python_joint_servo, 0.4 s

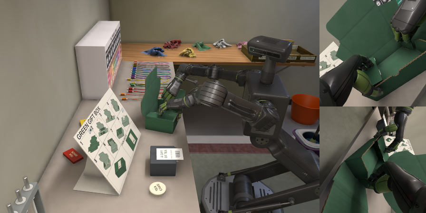R joints 72 45 -62 104 83 -62 -45, 527 -112 64, 49 0 -87, 0 100 0, 0, tips 16 40 124, 22 52 126, 3 53 126, -11 39 117, -28 49 110. L joints 125 30 -125 127 45 -61 106, 483 71 78, 29 -4 -96, -94 15 -29, 77, tips 17 1 124, 21 -90 126, 4 -92 125, -12 -87 122, -27 -89 109. Torso joints 239. Base. Camera 294 1264 804, 17 -86 -49, -98 -21 2
right.servo_j([1.262, 0.790, -1.077, 1.822, 1.449, -1.084, -0.790])
right.gripper.move(0.000)
right.move_thumb(0.016, 0.040, 0.124)
right.move_index(0.022, 0.052, 0.126)
right.move_middle(0.003, 0.053, 0.126)
right.move_ring(-0.011, 0.039, 0.117)
right.move_little(-0.028, 0.049, 0.110)
left.servo_j([2.189, 0.524, -2.189, 2.208, 0.783, -1.061, 1.852])
left.gripper.move(0.077)
left.move_thumb(0.017, 0.001, 0.124)
left.move_index(0.021, -0.090, 0.126)
left.move_middle(0.004, -0.092, 0.125)
left.move_ring(-0.012, -0.087, 0.122)
left.move_little(-0.027, -0.089, 0.109)
torso.move(0.239)
base.move(0.000, 0.000, 0.000)

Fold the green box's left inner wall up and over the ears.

right.servo_j([1.255, 0.782, -1.086, 1.802, 1.460, -1.093, -0.799])
right.move_thumb(0.016, 0.056, 0.118)
right.move_index(0.020, 0.040, 0.121)
right.move_middle(0.005, 0.043, 0.121)
right.move_ring(-0.014, 0.055, 0.125)
left.servo_j([2.172, 0.597, -2.200, 2.193, 0.808, -1.015, 1.752])
left.gripper.move(0.075)
left.move_thumb(0.015, -0.001, 0.124)
left.move_index(0.021, -0.091, 0.125)
